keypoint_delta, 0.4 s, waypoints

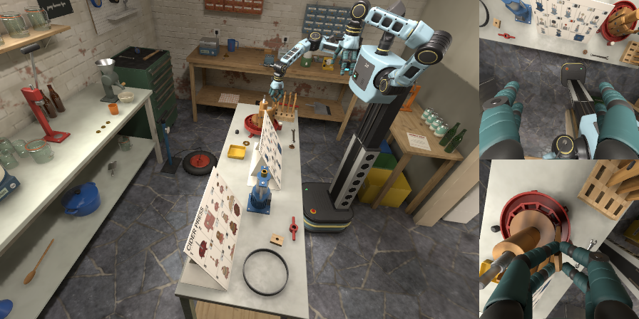R 291 778 1546, 0 100 -1, 95 0 31, 0, tips 19 -5 129, 19 7 130, -19 11 131, -19 -12 130. L 479 377 1090, 0 100 0, -2 0 100, 112, tips 19 66 131, 19 -66 131, -19 -66 131, -19 66 131. Base. Camera 1022, 4 66 75, 100 -6 0

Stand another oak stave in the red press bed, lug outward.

R500512500500500501500500501t499505498i500491496m500488495r500512495 L500500500500500500500500500r500500500 B500500500
